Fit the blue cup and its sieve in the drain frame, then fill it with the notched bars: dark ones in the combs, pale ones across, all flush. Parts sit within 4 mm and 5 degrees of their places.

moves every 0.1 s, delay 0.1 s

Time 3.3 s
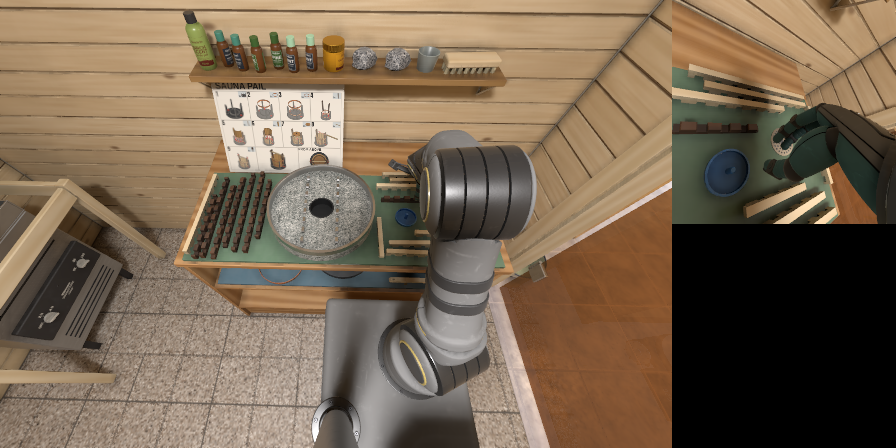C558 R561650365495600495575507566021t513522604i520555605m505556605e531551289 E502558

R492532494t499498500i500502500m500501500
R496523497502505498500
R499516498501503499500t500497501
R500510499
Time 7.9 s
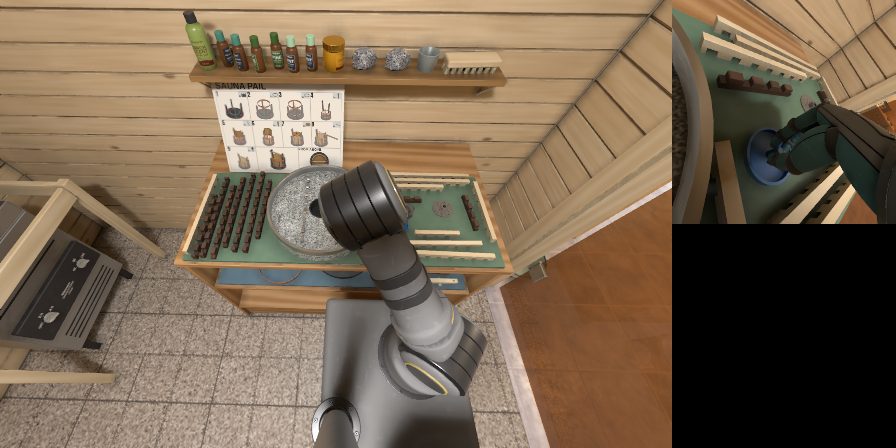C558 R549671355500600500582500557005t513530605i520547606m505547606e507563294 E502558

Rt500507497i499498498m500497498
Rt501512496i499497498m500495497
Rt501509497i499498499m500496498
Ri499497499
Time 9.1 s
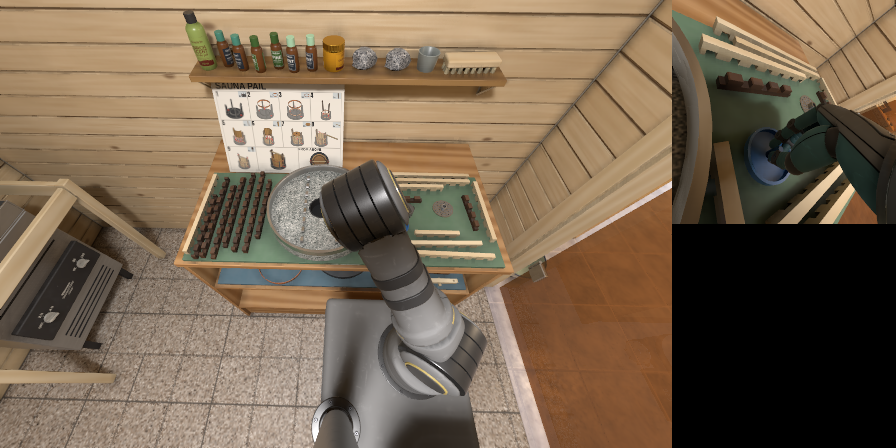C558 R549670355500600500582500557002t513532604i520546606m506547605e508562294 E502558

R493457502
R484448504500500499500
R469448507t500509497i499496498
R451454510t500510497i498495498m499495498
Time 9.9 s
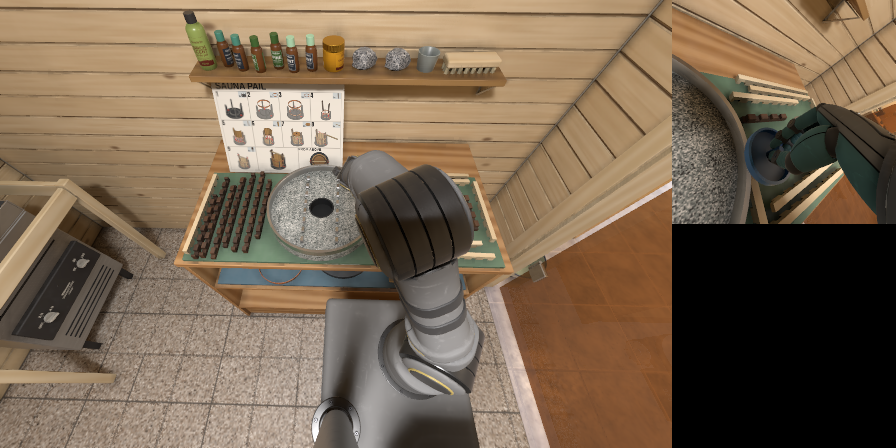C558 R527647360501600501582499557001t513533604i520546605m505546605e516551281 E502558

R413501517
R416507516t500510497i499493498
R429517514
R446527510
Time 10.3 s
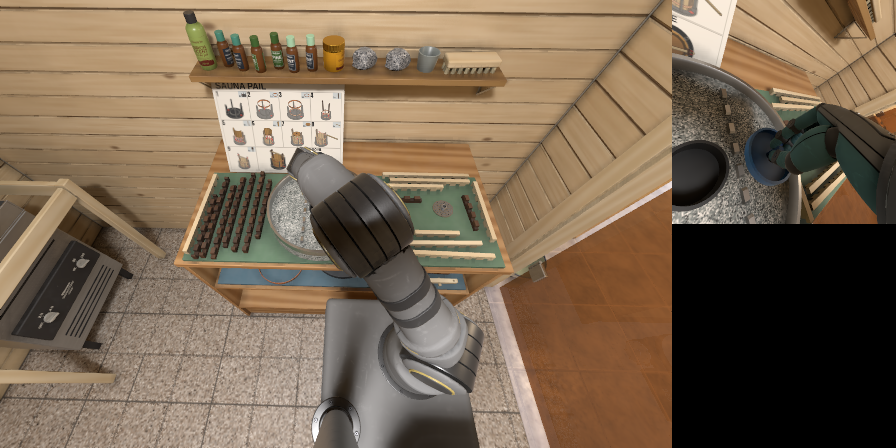C558 R501647366501600500582499557001t513533604i520546606m505546605e506558285 E502558

R466532507
R481532503
R492527502
R497520501
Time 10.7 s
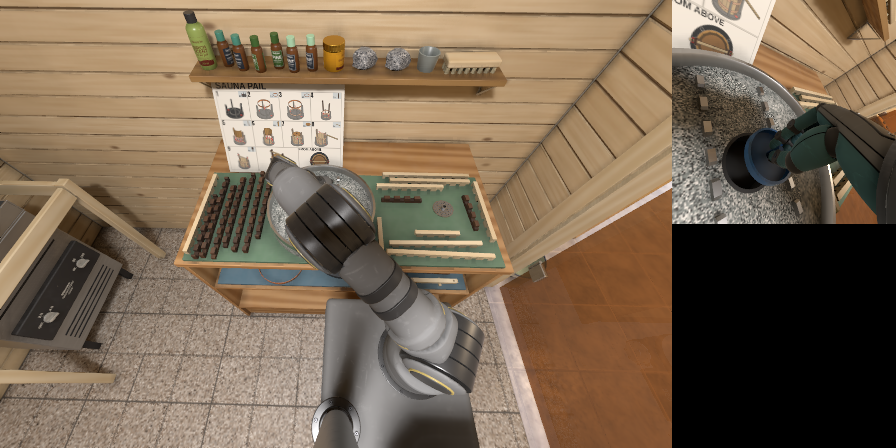C558 R490656368501600500582499557000t513533604i520545606m505546605e498568289 E502558

R500512501t500507498i499496498m501497499
hold
R501502500
Rt501507497i499497498
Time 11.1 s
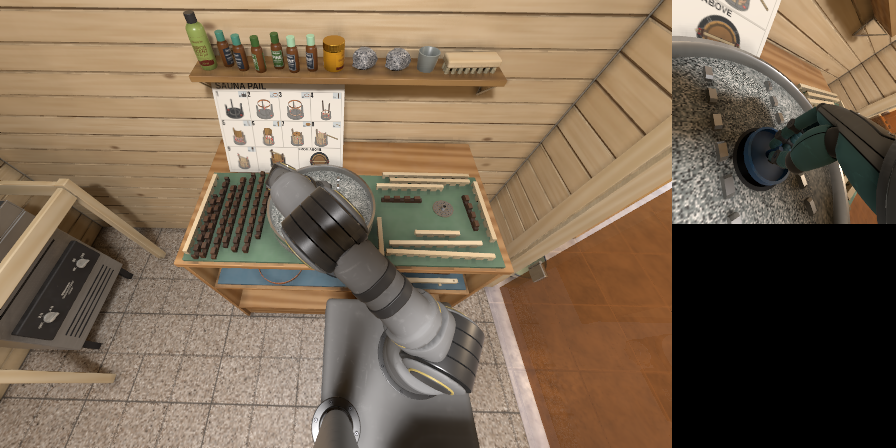C558 R489660368501600500582499557001t513532604i520546605m506547605e496571291 E502558

hold
hold
hold
R500500501i499496499m499495498
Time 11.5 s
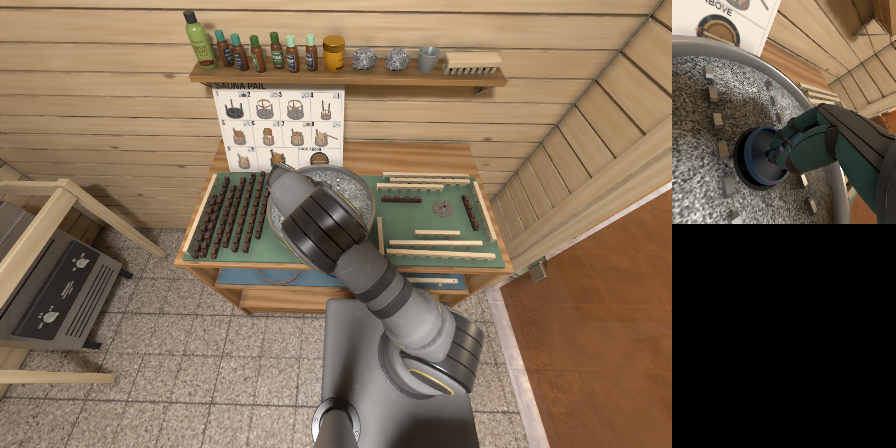C558 R489661368501600500582499557002t513532604i520546605m506547605e496571291 E502558

R499500501499500498500
R499501501499500496500
R499503501498500495500
R499504501
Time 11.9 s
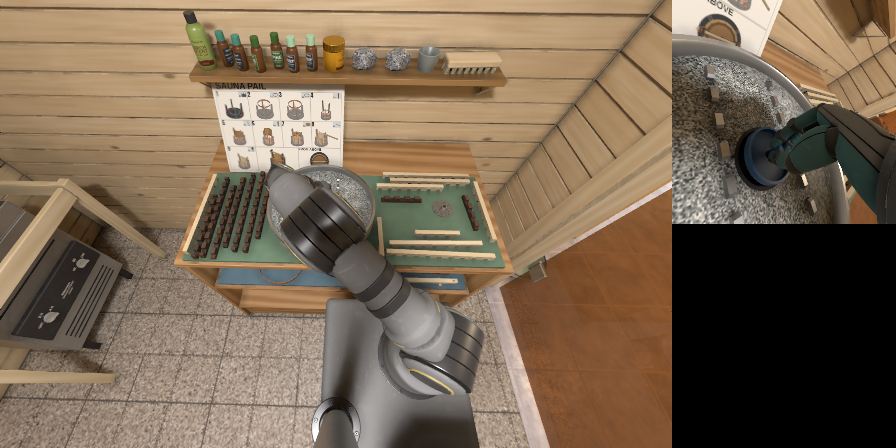C558 R489661368503600500582498557001t513532604i520546605m505546605e495571291 E502558

R500505501m500497499
R500506501
R501506500
R501506500
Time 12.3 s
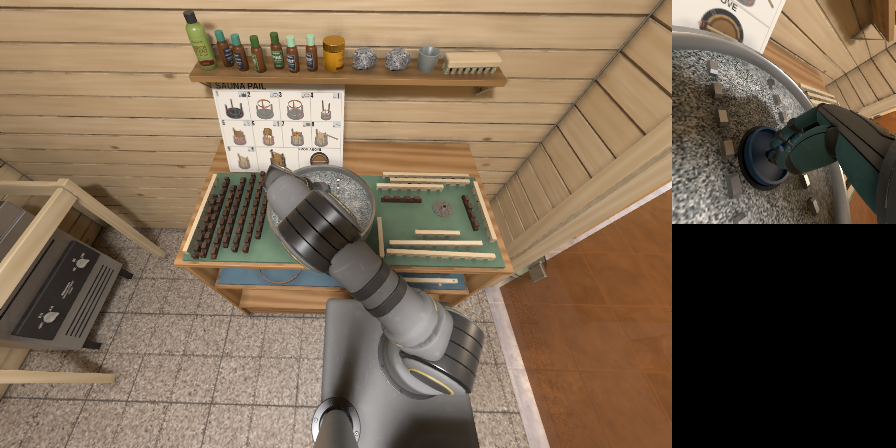C558 R488663368505600498582496557001t513532604i520546605m505546606e494574292 E502558

R501506500
R501507500
R500507500
R501507500
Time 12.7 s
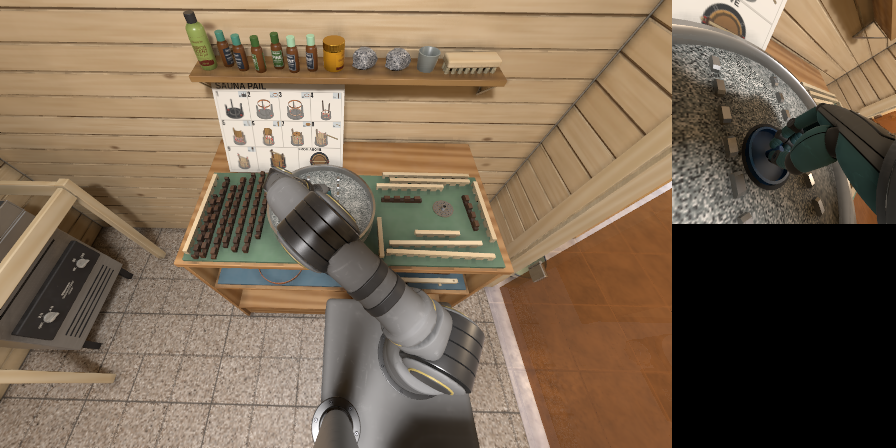C558 R488665368505600498582496557001t513532604i520546605m505546606e494575292 E502558

R501506500
R501506500
R501506500
R500507500
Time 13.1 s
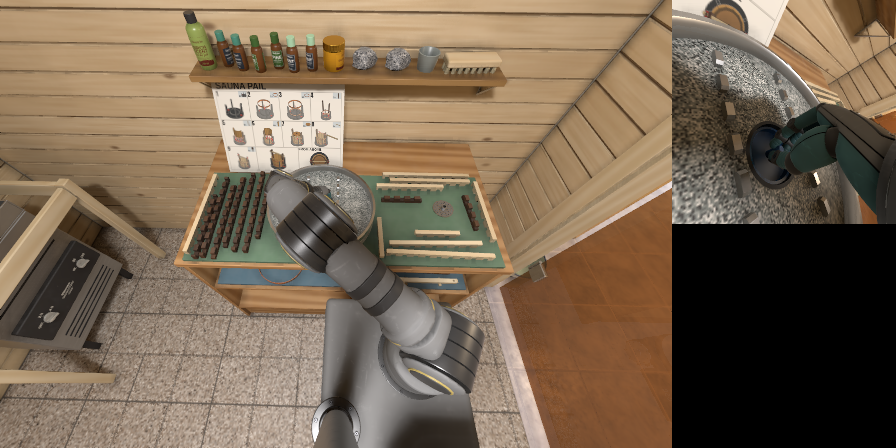C558 R488667368505600498582496557001t513532604i520546605m505546606e493576293 E502558

R501507500
R501507500
R501506501
R500505501
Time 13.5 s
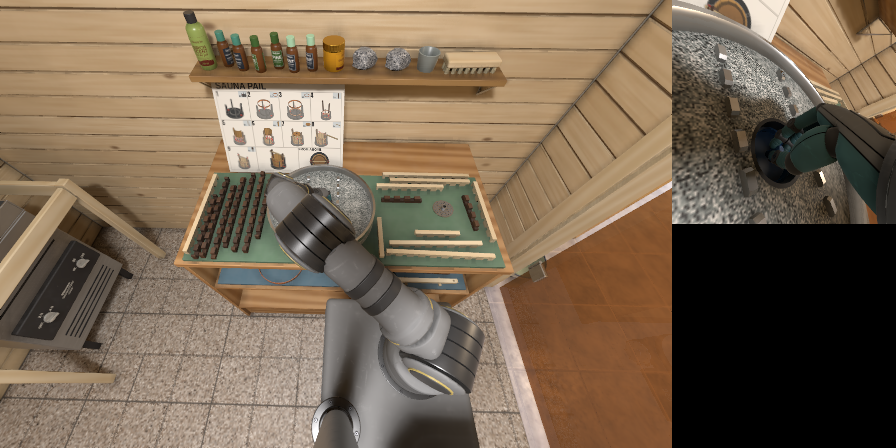C558 R488669368505600498582496557001t513532604i520546605m505546606e493577293 E502558

hold
R501502500
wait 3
Rt500509497i498495498m500496497
Rt500510497i498494498m500495497
hold
Rt500508497i499495498m500496498
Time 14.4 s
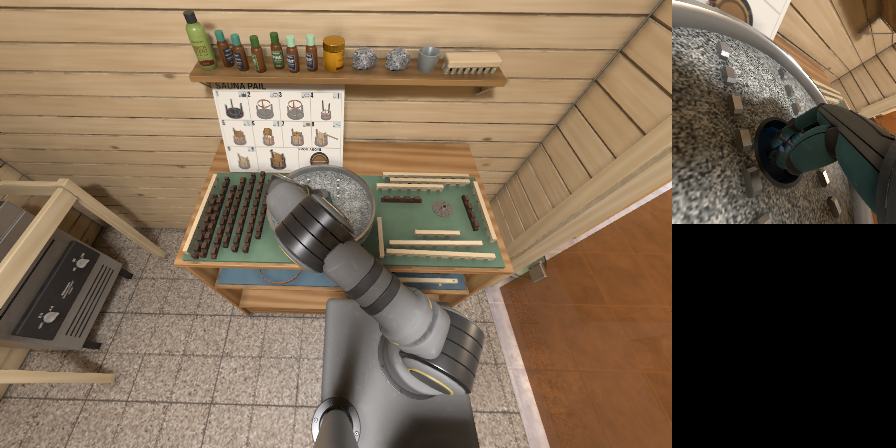C558 R488670368505600499582496557001t513533604i520546605m505546605e492578294 E502558

Rt500510497i499494498
Rt499508497i499495498
Rt500510497i498494498
Rt500510496
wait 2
Rt500509497
Rt500504499i499497499m500498499
Rt500499500i500501500m500501500
R500500500
Rt500499500i500502500m500502500
Rt500498500i500502500m500503500
Rt500496500i500504500m500504500
Rt500490500i500511499m500511500
hold
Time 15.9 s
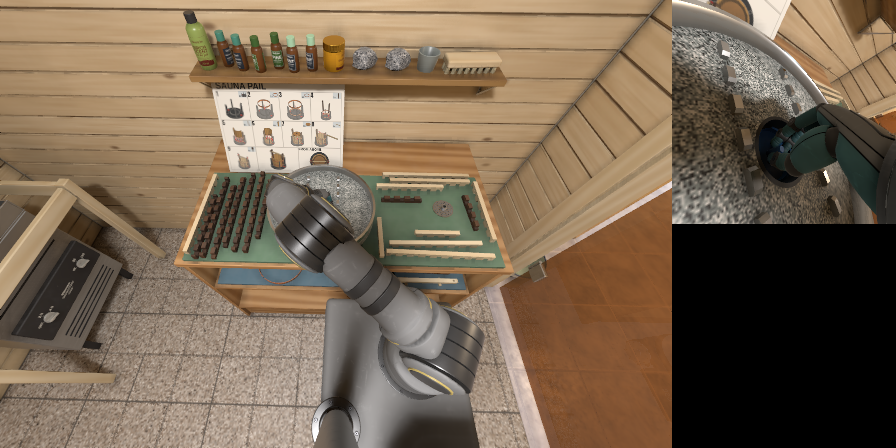C558 R488670368505600498582496557008t513529604i520549606m505550605e492578294 E502558

Ri500507500m500506500
Ri500502500
hold
hold
hold
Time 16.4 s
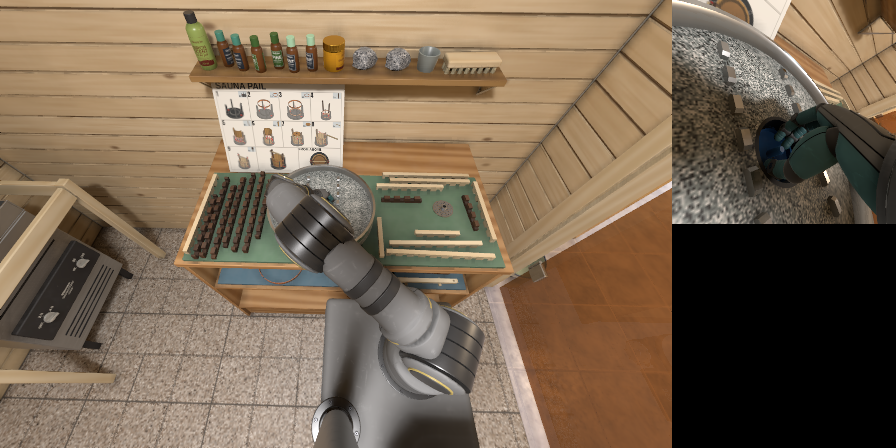C558 R488670368505600498582496557025t513521604i520559605m505558605e492578294 E502558

R501499500t500499501
R501498500
R501496500
R501492500
R501488500
R502478501
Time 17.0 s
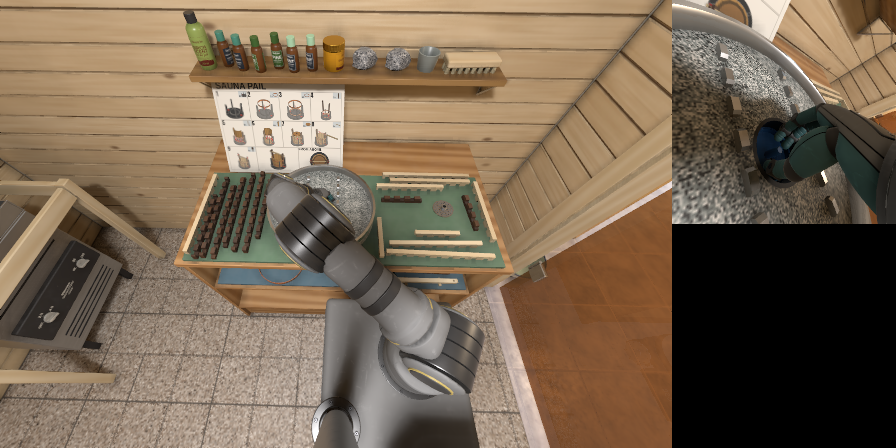C558 R488669368505600498582496557026t513520605i520559605m505558605e492578293 E502558

R503466501
R509453501
R517444501
R536448502
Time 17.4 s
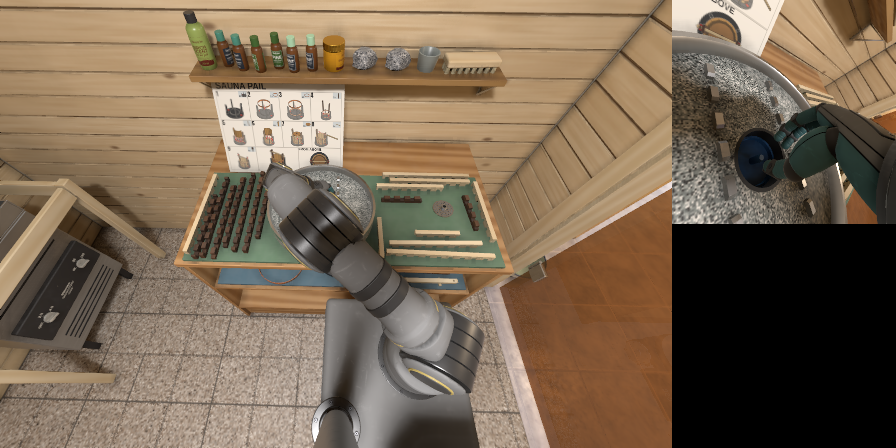C558 R489659368505600499582497557026t513520605i520559605m505558605e495573292 E502558

R556459503500500501500
R575475504
R586487505500500501500
R592495505500500501500
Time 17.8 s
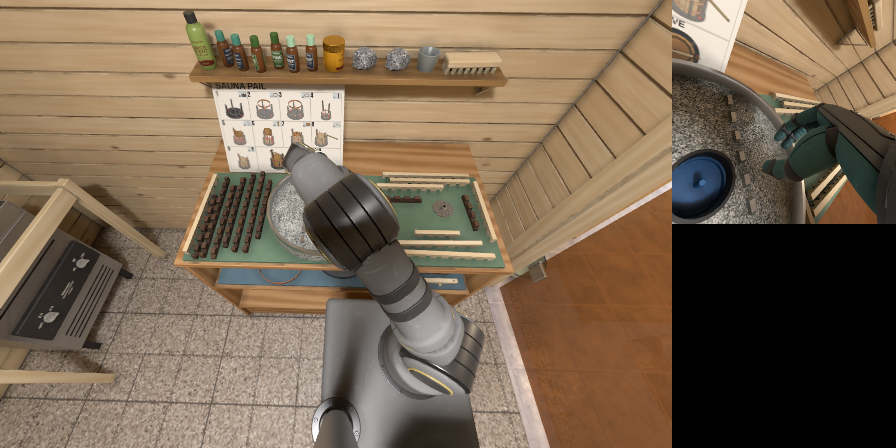C558 R506646369504600499582497557026t513520605i520559605m505558605e504562288 E502558

R593498505
R594500504500500502500
R594500504
R594500504
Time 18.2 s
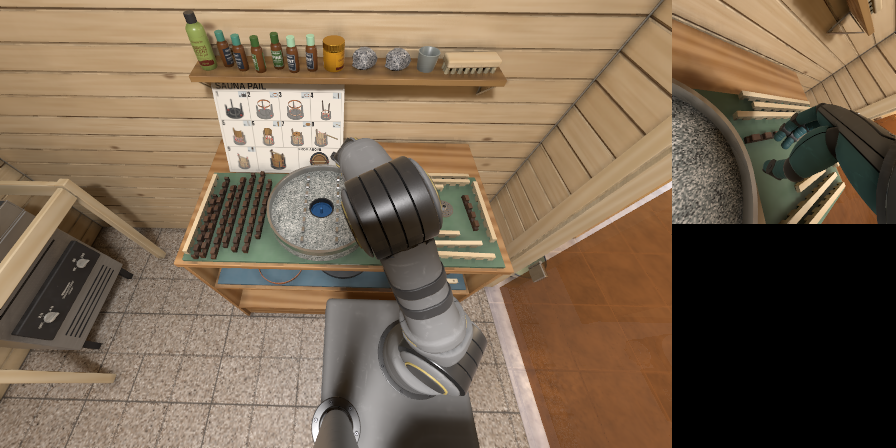C558 R534646371503600499582498557026t513520605i520559605m505558605e513556288 E502558

R594500504501500501500
R593502504501499501500
R593506504
R587516504501500501500
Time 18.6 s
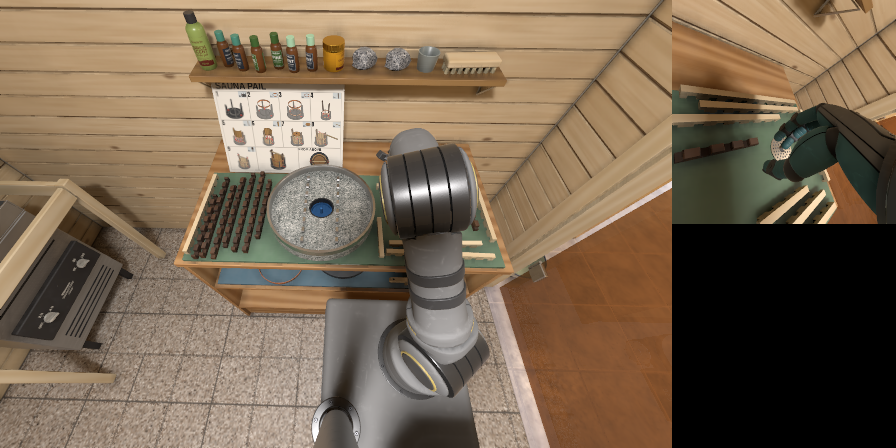C558 R562646372501600499582499558026t513520605i520559605m505558605e523554292 E502558

R578526504501500501500
R561536503
R543540502
R526540502
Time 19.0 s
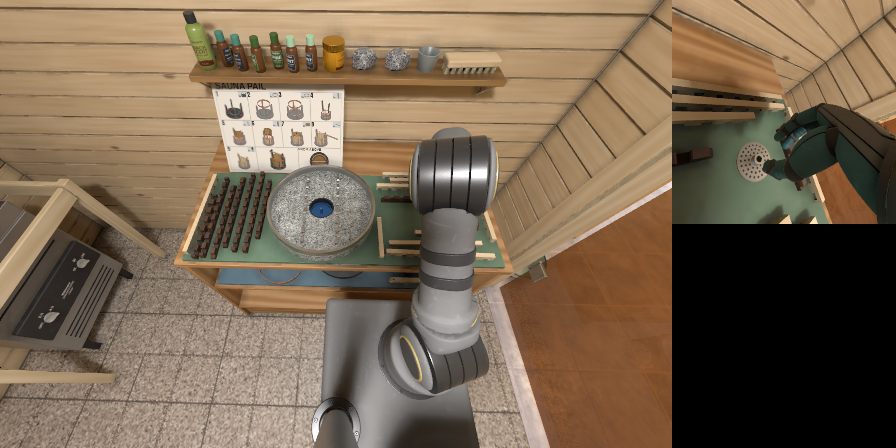C558 R585654372500600500581500558026t513520605i520559605m505558605e533558300 E502558

R514535501
R507527500
R503519500
R501512500
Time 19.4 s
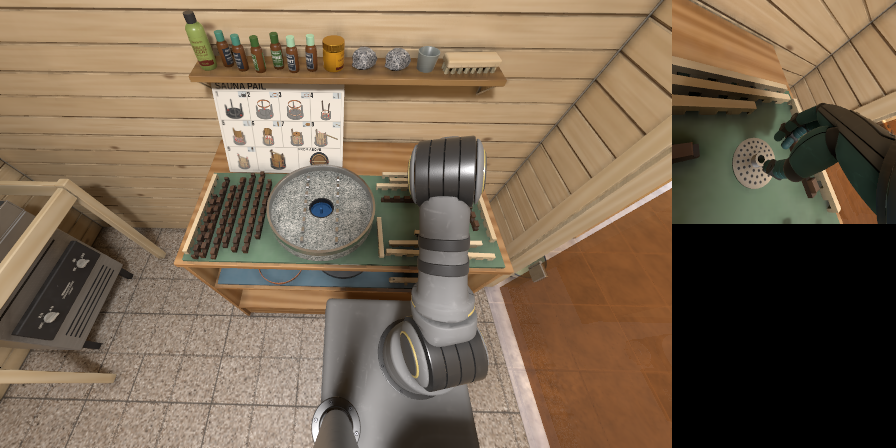C558 R590664373500600500581500558026t513520605i520559605m505558605e536564308 E502558

hold
hold
hold
hold
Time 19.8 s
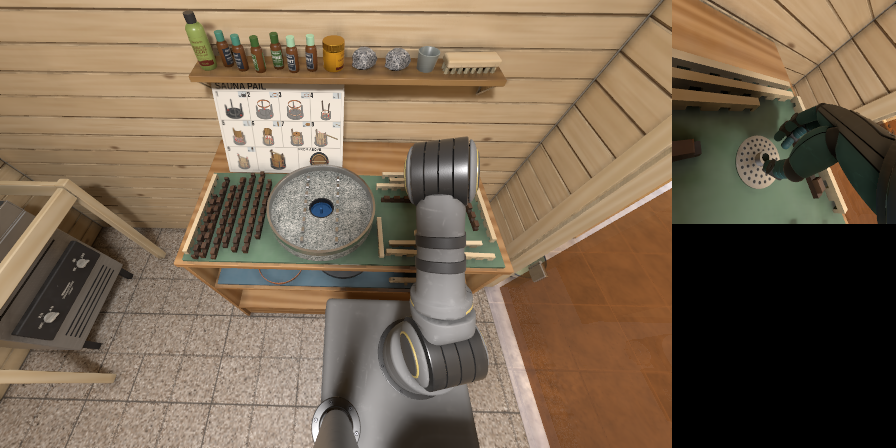C558 R590667373500600500581500558026t513520605i520559605m505558605e535566310 E502558

hold
hold
hold
R500500499
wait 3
R500503500500500501500
R500507500
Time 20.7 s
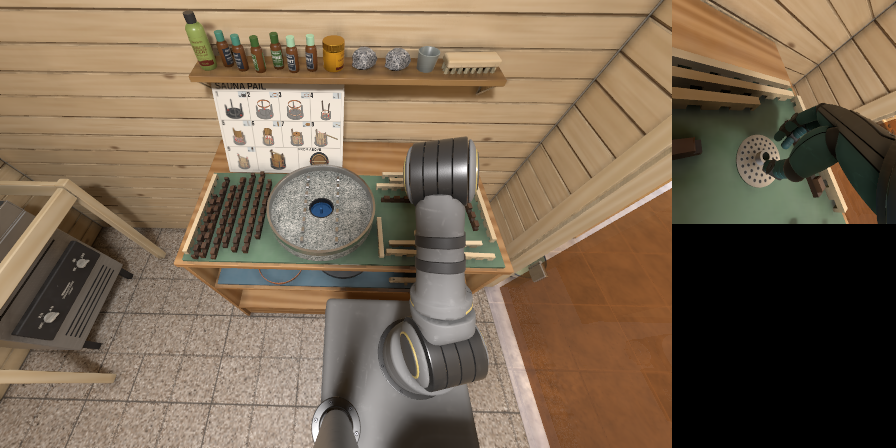C558 R590667372500600500581500558026t513520605i520559605m505558605e535566310 E502558

R500512500
R500516500
R500516500
R500514500
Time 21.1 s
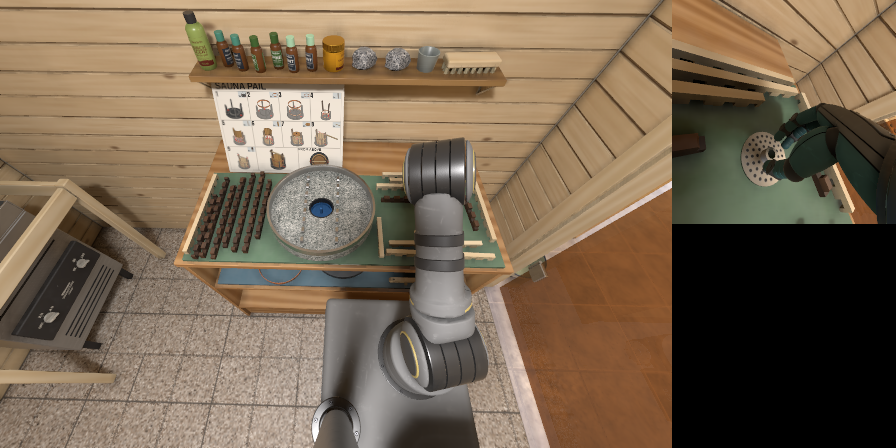C558 R590670372500600500581500558026t513520605i520559605m505558605e535568311 E502558

R500509500
hold
hold
hold
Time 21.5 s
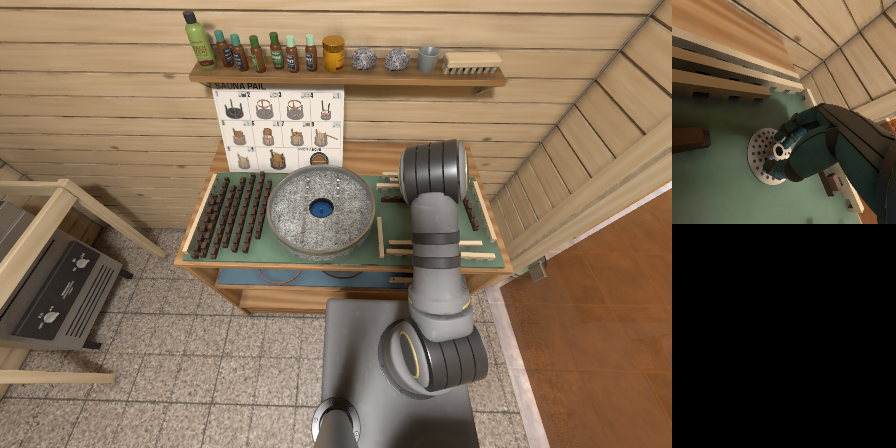C558 R589673372499600500581500558026t513520605i520559605m505558605e535570313 E502558

hold
Rt500507499i500496500m500496500
hold
Rm500496500
Rt500504500i500496500m500496500
Rm500496500
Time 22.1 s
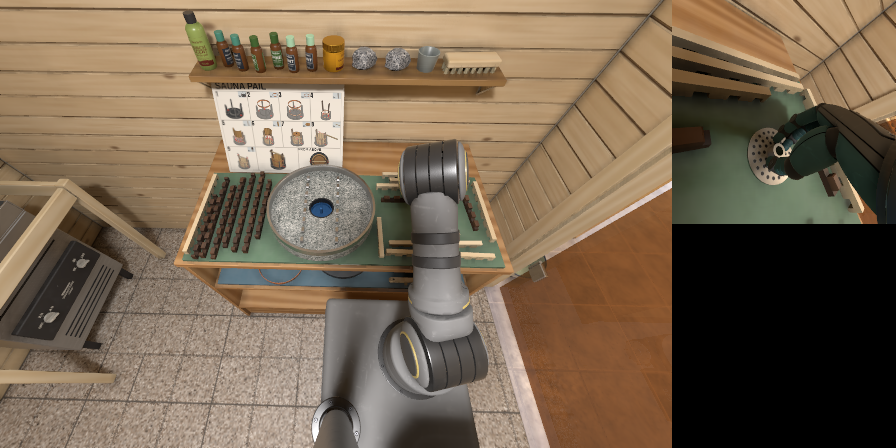C558 R589673372499600500581500558016t513526604i520555605m505554605e535570313 E502558

Rt500499500i500496500m500500501
Rt500498500i500496500m500501500
Ri500496500
Rt500504499i499500500m500497499
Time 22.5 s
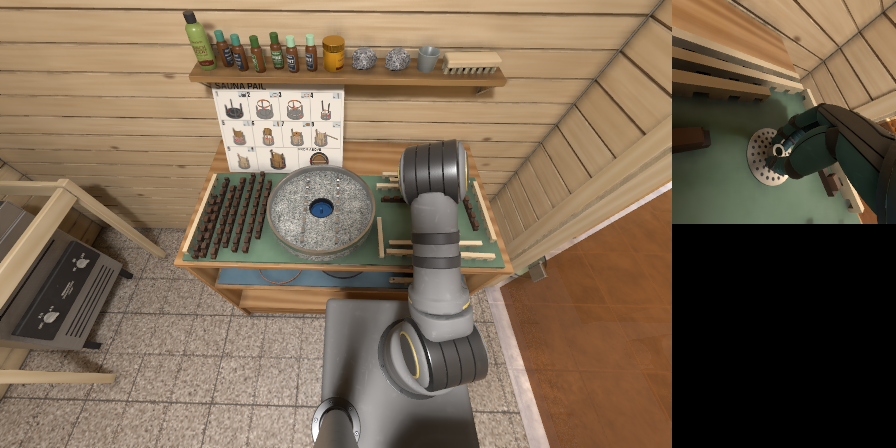C558 R589673372499600500581500558015t513525604i520551605m505554606e535570313 E502558

Rt501509498i499499499m500495498
Rt500507499i499500499m500496499
Ri500498499
Rt500506498i500497499m500496499
